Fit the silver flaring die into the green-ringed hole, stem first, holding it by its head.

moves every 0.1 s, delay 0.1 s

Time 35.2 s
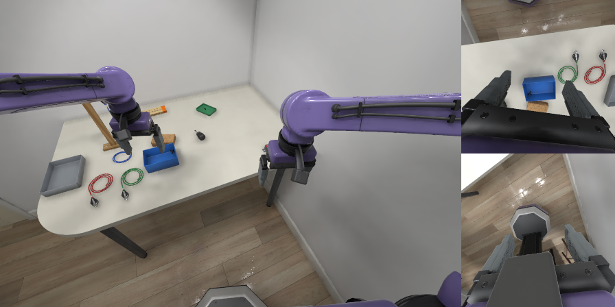C548 R536606323500600500600500508094e606530281 L435610354500600500400500492094e409528278

hold
B502500495
B507500483
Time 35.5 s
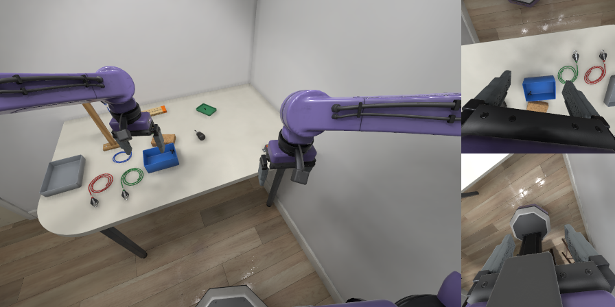C548 R536606323500600500600500508094e606530281 L435610354500600500400500492094e410528278

B515500466
R502501502 L502501502 B523499449
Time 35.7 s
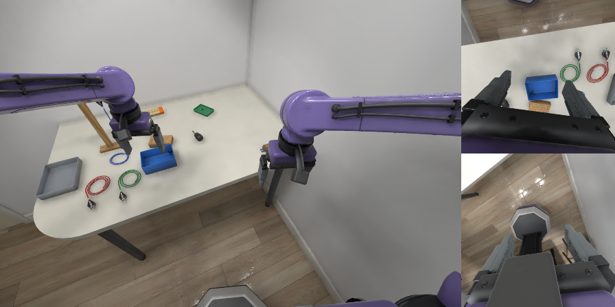C547 R536606324500600500600500508094e606530283 L435610354500600500400500492094e409528278

L503501504 B529498435
B532498427
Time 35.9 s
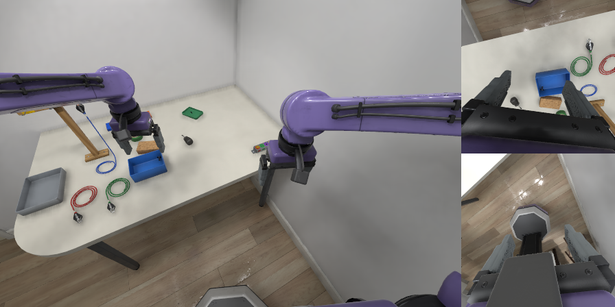C547 R536606324500600500600500508094e605530283 L435610354500600500400500492094e409528275

R502500500 B533498426
B532498428
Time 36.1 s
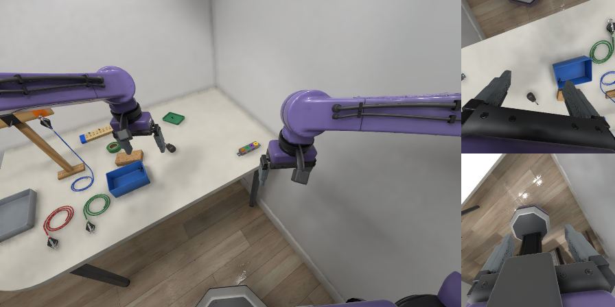C548 R536606323500600500600500508094e605530282 L435610354500600500400500492094e409528274

B529498433
B524499445
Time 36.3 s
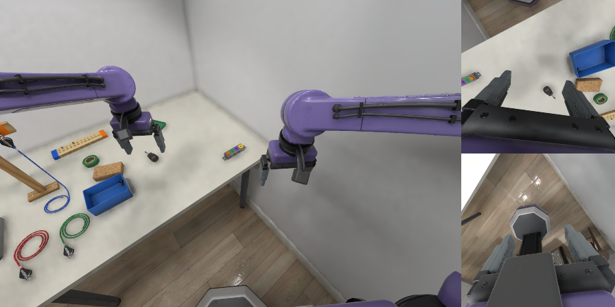C548 R537606323500600500600500508094e605530282 L435610354500600500400500492094e409528275

B517499461
R499500499 B510499479
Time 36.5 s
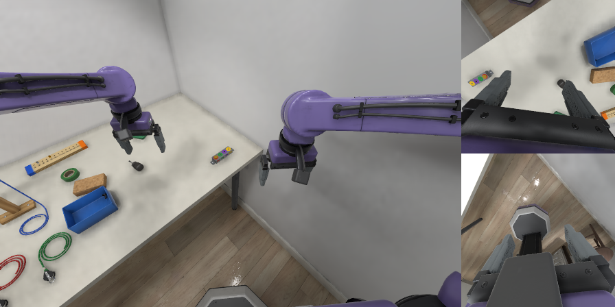C548 R536606323500600500600500508094e605530281 L435610354500600500400500492094e409528276

R498499498 L498499497
L497499496
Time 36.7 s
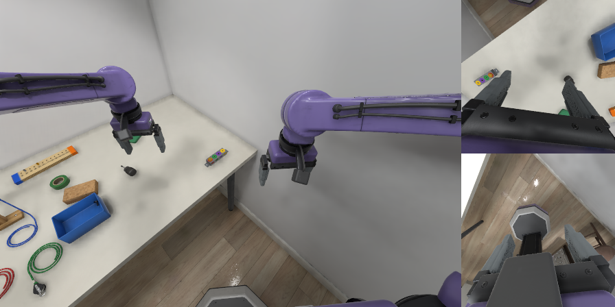C548 R536606323500600500600500508094e606530280 L435610354500600500400500492094e409528278

R498499499
hold
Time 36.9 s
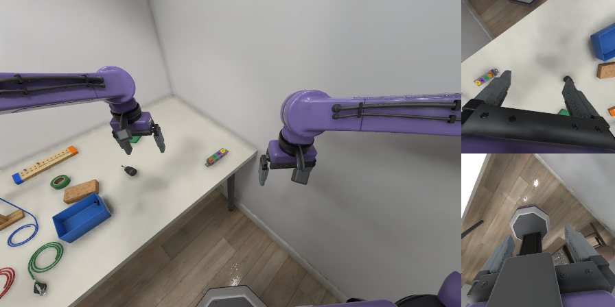C548 R536606323500600500600500508094e606530282 L435610354500600500400500492094e410528279

hold
hold
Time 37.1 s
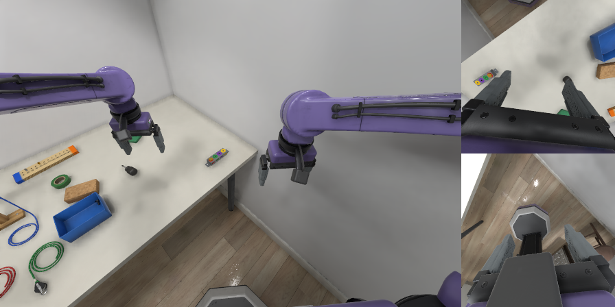C548 R536606324500600500600500508094e606530281 L435610354500600500400500492094e410528279

hold
hold
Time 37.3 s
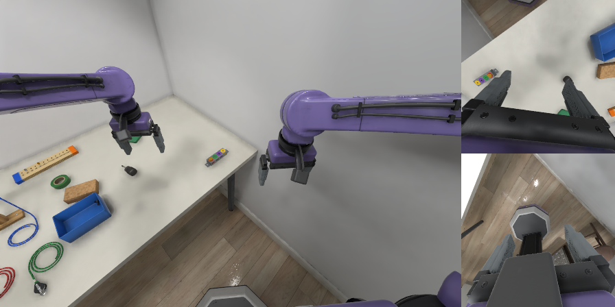C548 R536606323500600500600500508094e606530281 L435610354500600500400500492094e409528278

L494502497500496500484
L488504494500492500460
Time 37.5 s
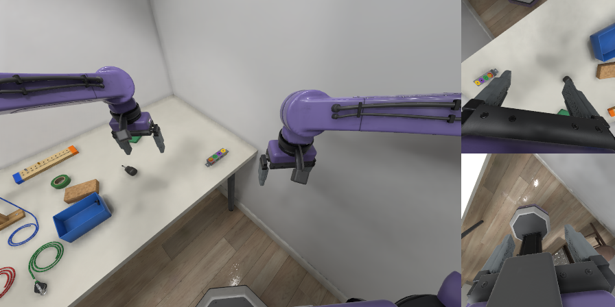C548 R536606324500600500600500508094e606530282 L435610354500600500400500492094e410528279

L479507490500485500464
L471509486500480500460
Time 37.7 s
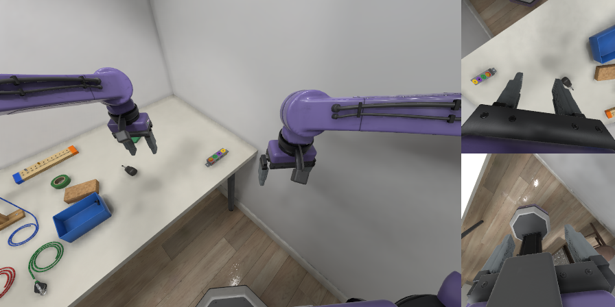C548 R536606323500600500600500508094e606530281 L433611353500600500401500487047e409527278

L465511483500476500500
L463512482500474500492
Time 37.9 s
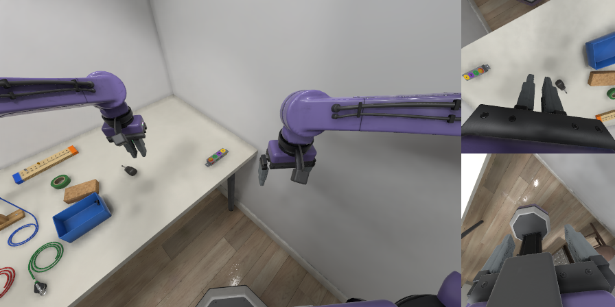C548 R536606323500600500600500508094e606530281 L428612351500600500403500477015e408527276

L463514482500474500500e486498484
L463516482500473500500
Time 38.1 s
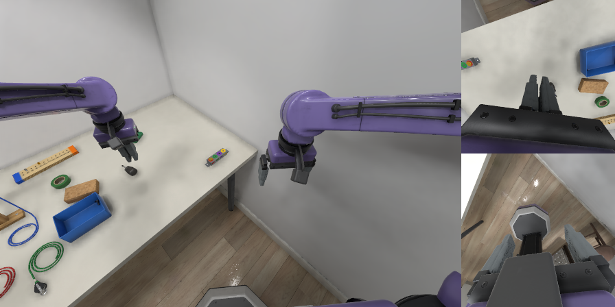C548 R536606324500600500600500508094e606530281 L423614348500600500407500464009e406526274

L463519482500474500500
L462521482500473500500
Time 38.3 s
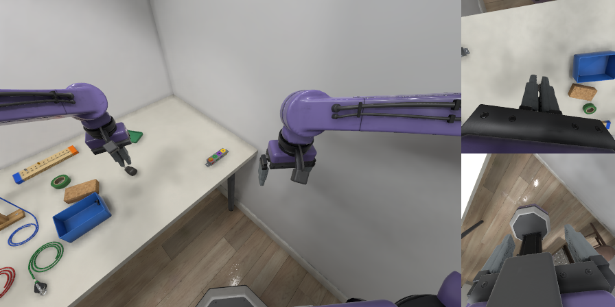C548 R536606323500600500600500508094e606530281 L417616345500600500413500451009e404526271

L462522481500474500500
L462523481500474500500
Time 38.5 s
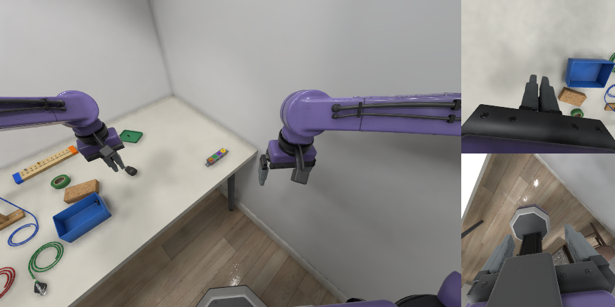C548 R536606324500600500600500508094e606530281 L412620343500600500420500440009e402526269

L462524481500474500500
L462526482500474500500e490505494
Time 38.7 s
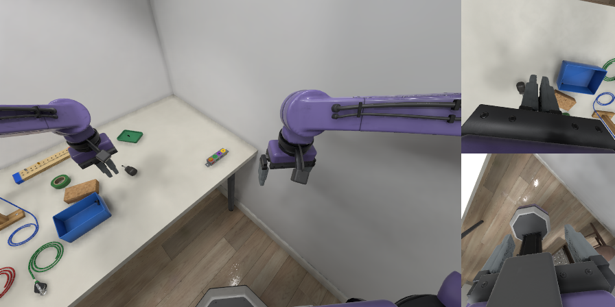C548 R536606323500600500600500508094e606530281 L406623340500600500429501429009e401526268

L463527482500473500500e490506496
L463528482500473500500e490507498
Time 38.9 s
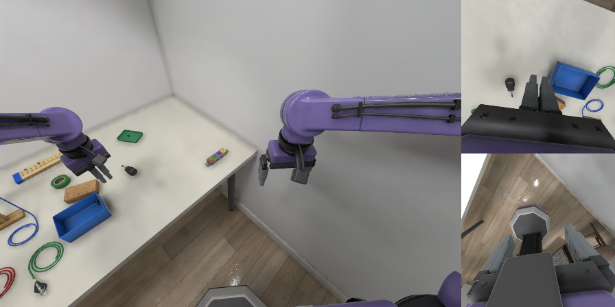C548 R536606324500600500600500508094e606530281 L400627337501600500440501420009e400526267

L463529482500473500500e491507499
L462530482500474500500e491508501
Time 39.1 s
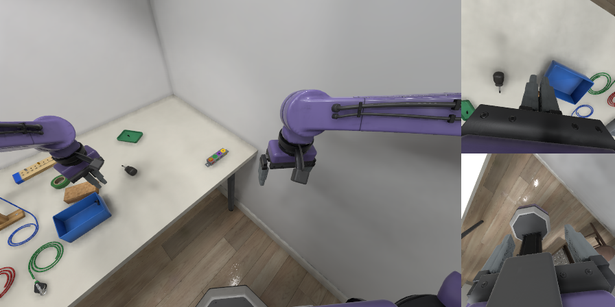C548 R536606324500600500600500508094e606530281 L395631335501600500452501412009e398527266

L462531482500474501500e491510503
L462532482500474501500
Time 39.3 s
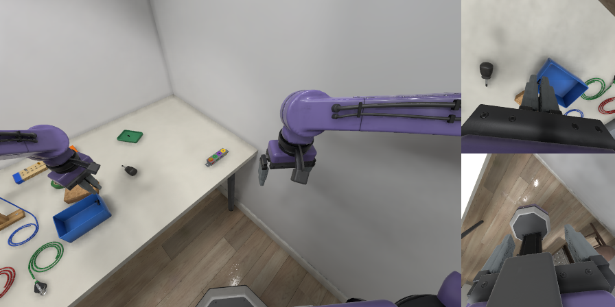C548 R536606324500600500600500508094e606530281 L389636332501600500464501407009e396528266

L462533481500474501500
L463533482500475500500
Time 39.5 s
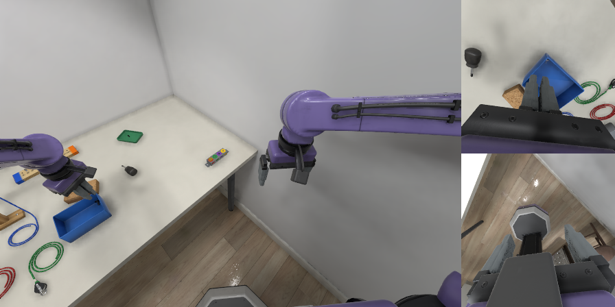C548 R536606324500600500600500508094e606530281 L383641329500600500477500403009e395530267

L470527485500479500500
L477520489500484500500
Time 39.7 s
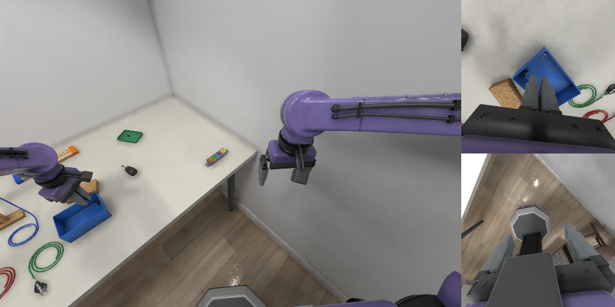C548 R536606323500600500600500508094e606530281 L378646326500600500490500400009e393532267

L487511493
hold
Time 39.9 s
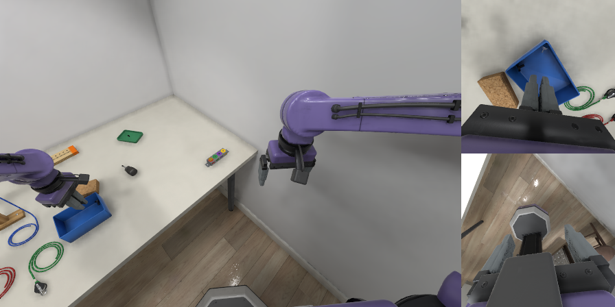C548 R536606323500600500600500508094e606530281 L374649325501600500499500400009e392534268

hold
hold
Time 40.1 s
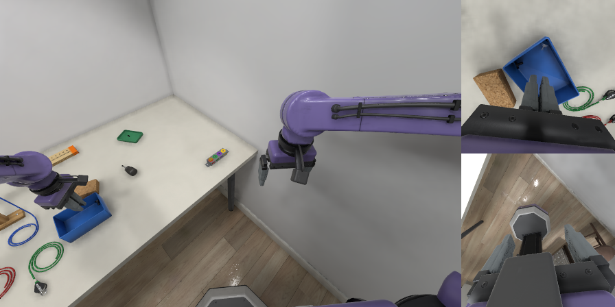C548 R536606323500600500600500508094e606530281 L373650324500600500501500400009e392535268

L500500500
hold
L501501500
L504507500
L508515500500499499500
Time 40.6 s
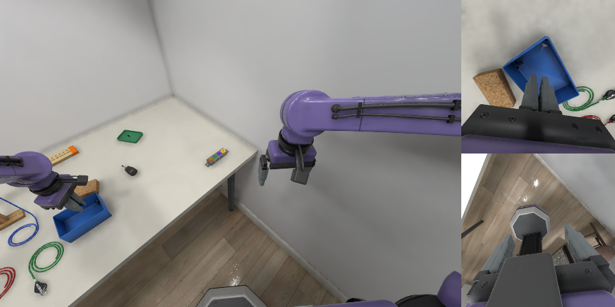C548 R536606323500600500600500508094e606530281 L373650324500600500501500400009e392535268

L513527500500499498500
L517536500500499497500
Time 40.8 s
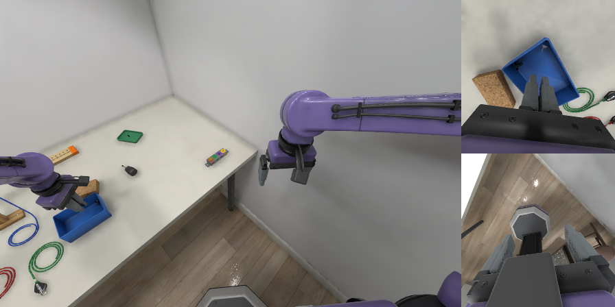C548 R536606324500600500600500508094e606530282 L374651324500600500501500400009e392535269

L518537500500500496500e495522515
L518533500e495520512
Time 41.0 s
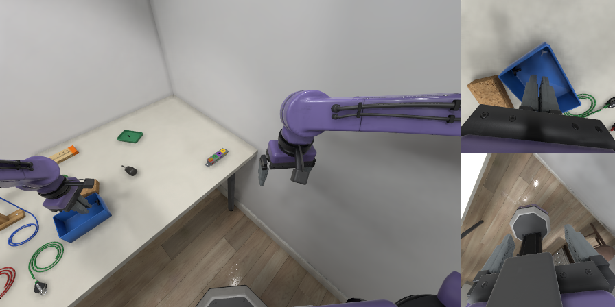C548 R536606324500600500600500508094e606530282 L376656324502600500502500400009e392538272

L515524500500500498500
L513516500
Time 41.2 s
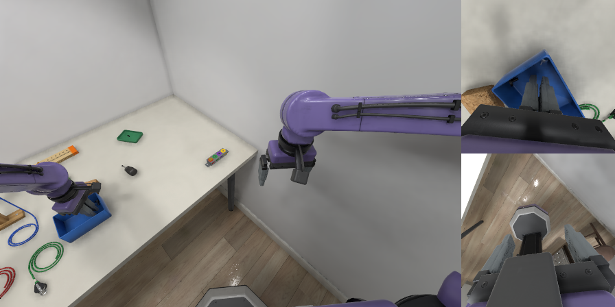C548 R536606323500600500600500508094e606530281 L379662324503600500502500400009e391541274

L509509500
L506504500
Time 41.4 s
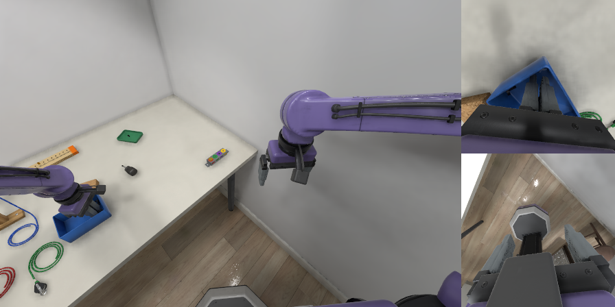C548 R536606323500600500600500508094e606530281 L381665324504600500502500400009e391543275

L503502500
hold
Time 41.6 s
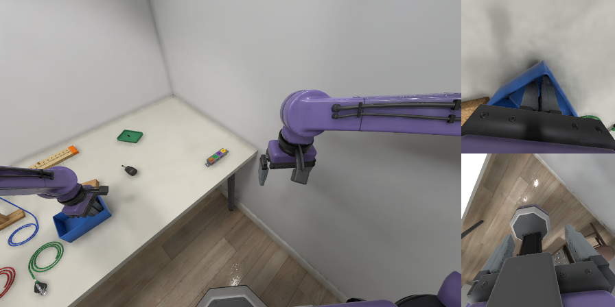C548 R536606323500600500600500508094e606530281 L382666324504600500502500400009e391543276

hold
hold
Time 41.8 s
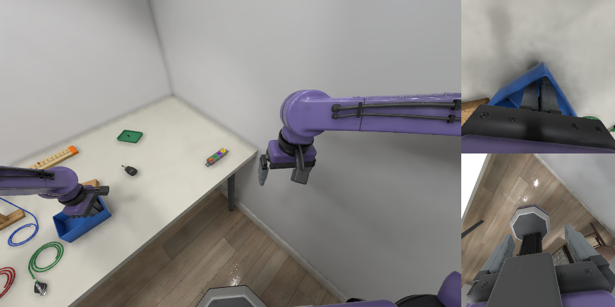C548 R536606324500600500600500508094e606530281 L383666324504600500502500400009e391543276

L500500500500500500491
hold
